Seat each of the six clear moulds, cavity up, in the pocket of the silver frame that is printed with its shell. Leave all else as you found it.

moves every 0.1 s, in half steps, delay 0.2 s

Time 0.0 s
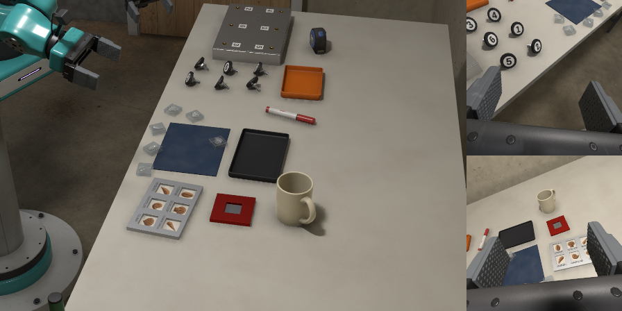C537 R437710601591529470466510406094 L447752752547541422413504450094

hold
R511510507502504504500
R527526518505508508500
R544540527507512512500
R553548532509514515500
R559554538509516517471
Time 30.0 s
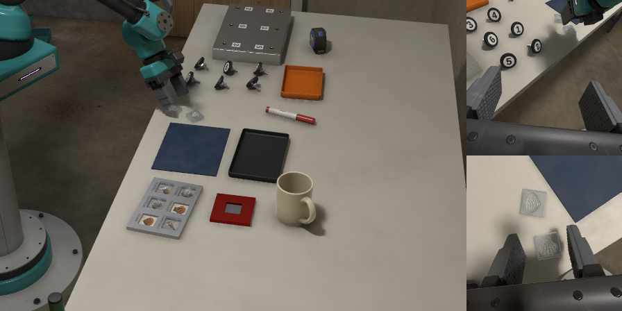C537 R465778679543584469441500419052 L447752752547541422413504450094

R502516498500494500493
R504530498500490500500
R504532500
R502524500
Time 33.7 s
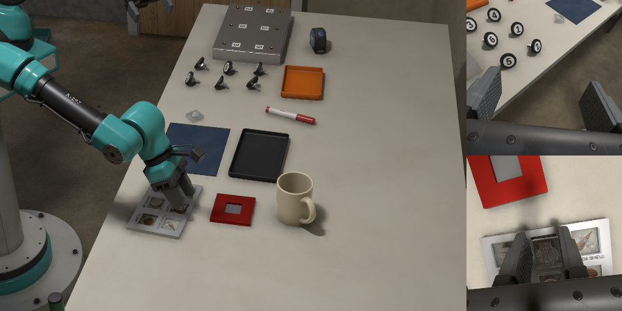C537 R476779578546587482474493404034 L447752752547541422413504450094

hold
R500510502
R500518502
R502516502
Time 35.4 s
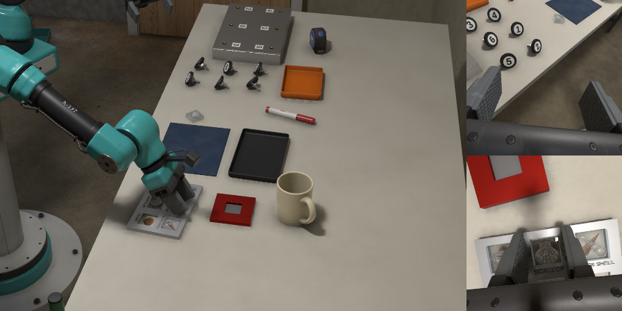C537 R476783579552583481474495404043 L447752752547541422413504450094

hold
hold
hold
R502502502
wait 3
R501480510500504500500
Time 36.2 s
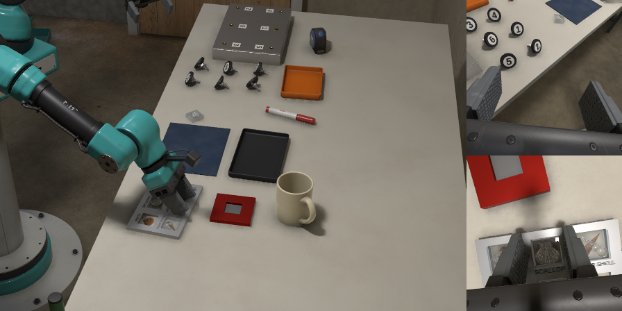C537 R476783579552583481474495404043 L447752752547541422413504450094

R502458526500510500500
R503456560500516500500
R503474590502522500508
R504486604502524500500
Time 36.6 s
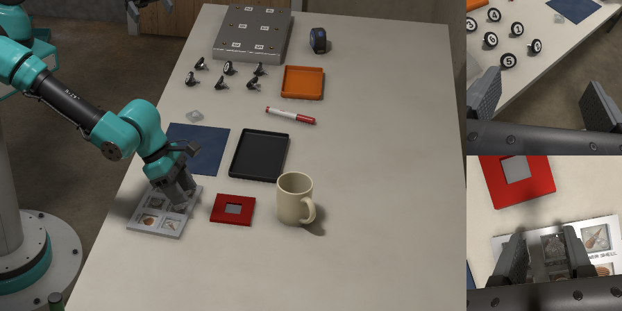C537 R476777583551583479469495405044 L447752752547541422413504450094

R504496606502524500500
R506498606502524500500
R506500606500524500500
R504500608500524500500
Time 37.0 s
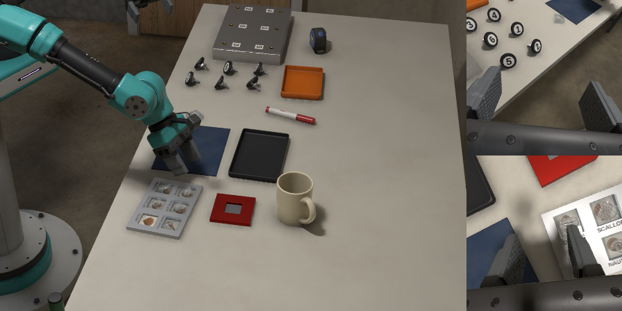C537 R477775603548583472455497411052 L447752752547541422413504450094

R504500608502524500500
R504500608502524500500
R504500606502524500500
R504500606502524500500
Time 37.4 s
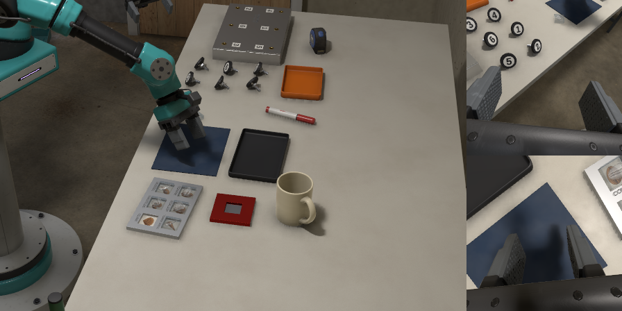C537 R478775630542583464438498422052 L447753752547541422413504450094

R502502608502524500500
R504502608502522500500
R504504604502522500500
R503512584500520500500
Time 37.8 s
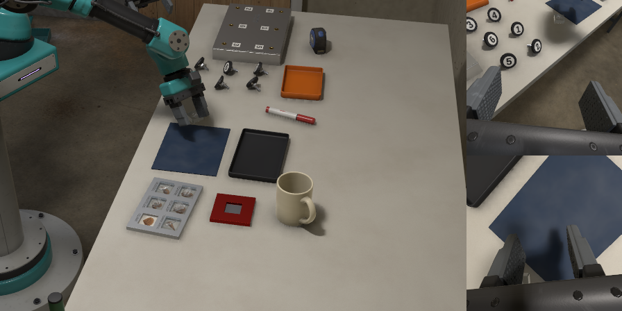C537 R479775654535584458424499435052 L447752752547541422413504450094

R503516562500514500500
R501512534
R501504510500502500500
hold
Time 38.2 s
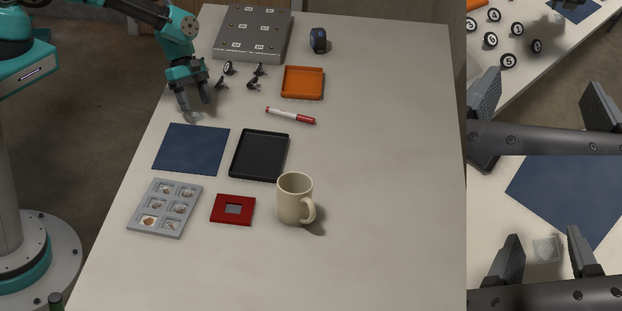C537 R479778670530584455417500445052 L447752752547541422413504450094

hold
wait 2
R498498498
hold
hold
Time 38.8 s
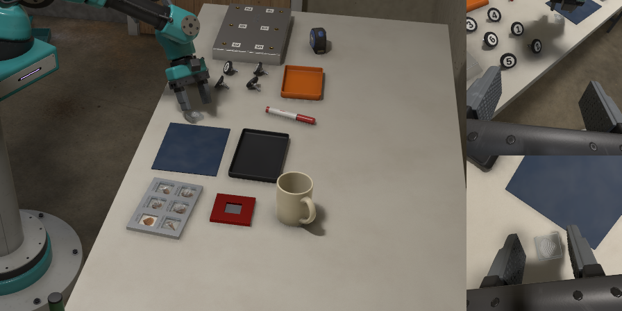C537 R480778671530584454416500445052 L447752752547541422413504450094

hold
R502516500502496500493
R504532500502490500500
R504532500500492500500
R502522500
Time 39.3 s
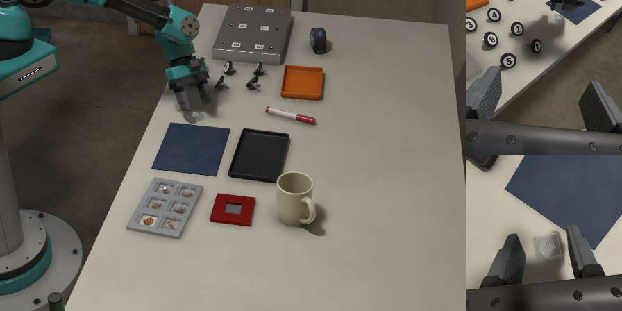C537 R479779671530584455417500444049 L447752752547541422413504450094

R500514500
hold
hold
R500500500500498500460
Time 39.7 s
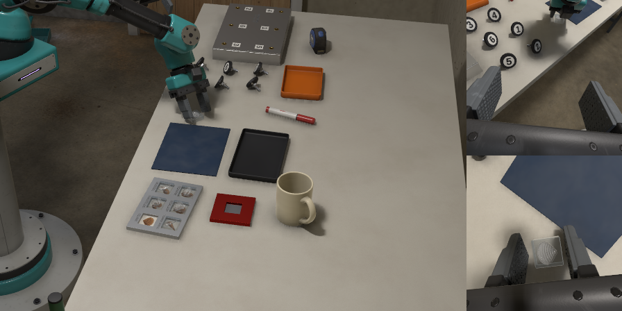C537 R480784670532584456419500441045 L447753752547541422413504450094

R500500500500498500460
R500500500500500500461
hold
hold
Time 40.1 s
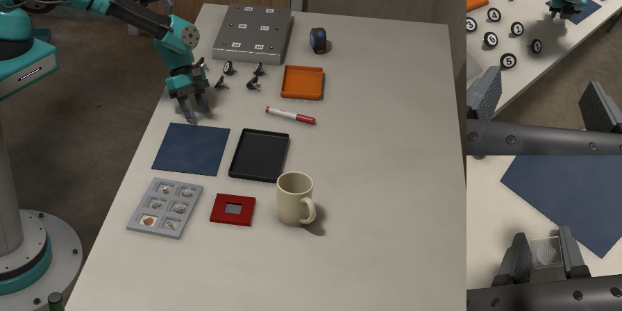C537 R480784671532584457420500440034 L447752752547541422413504450094

hold
R497478490500504500500
R494458476498510502500
R488460445498516502500
R481472415498522502500
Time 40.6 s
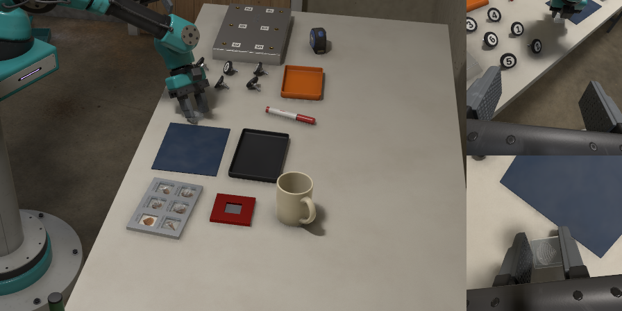C537 R480783670532584456419500442034 L447753752547541422413504450094

R476484402498524500500
R476494402496524500500
R476498400496524502500
R476500402496524502500
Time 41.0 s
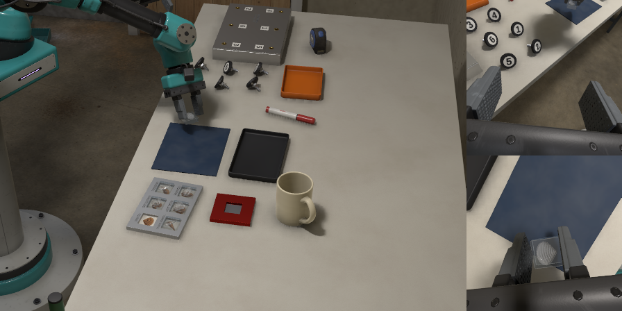C537 R476776654524584451411499455034 L447752752547541422413504450094

R476500402496524502500
R476500400496524502500
R476500400496524500500
R476500404496524500500
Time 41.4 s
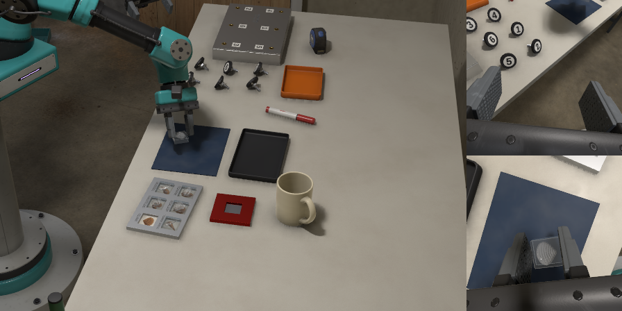C537 R471776632513583445404496472034 L447752752547541422413504450094

R476500402496524502500
R476500400498524502500
R476500402498522500500
R474498402496522500500
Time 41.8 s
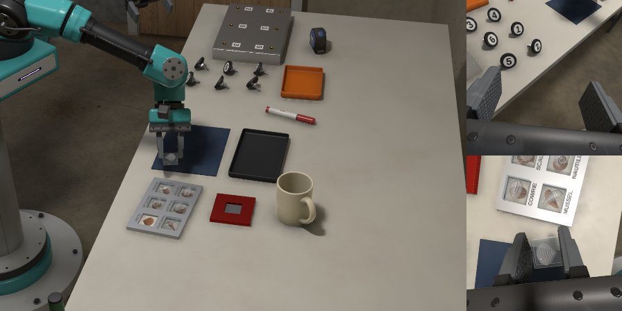C537 R466776612503582442401495488034 L447752752547541422413504450094

R474498402496524502500
R476500402496524502500
R479506405496524500500
R479510409496522500500
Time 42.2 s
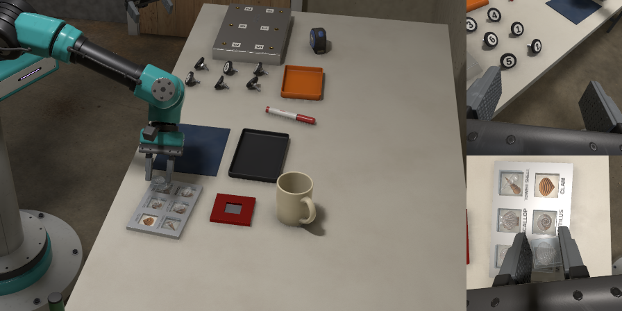C537 R460775590492581441400494506034 L447752752547541422413504450094

R483514433496516502500
R489516461498510500500
R497510484498506500500
hold
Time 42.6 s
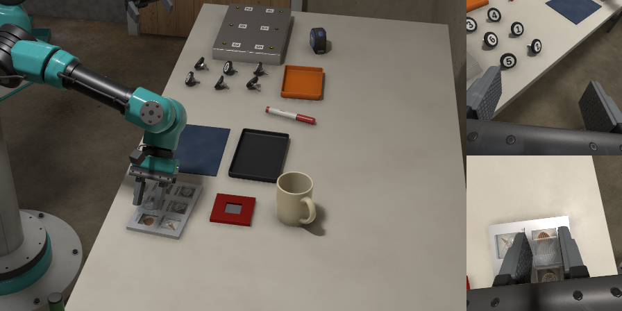C537 R455777568480579442403493524034 L447752752547541422413504450094

hold
hold
R500510502
R502520502502498500500
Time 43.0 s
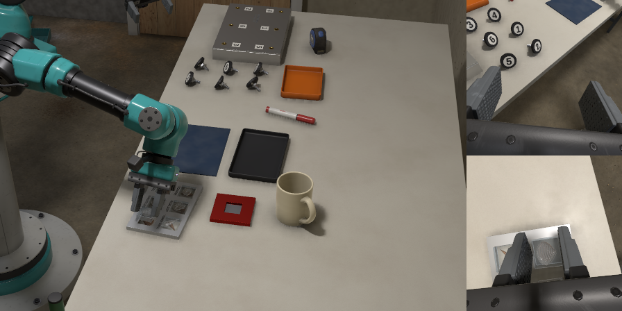C537 R455779566478578442404493527034 L447752752547541422413504450094

R504516502
R504508504
R502506502502500496500
R500506500503500492500
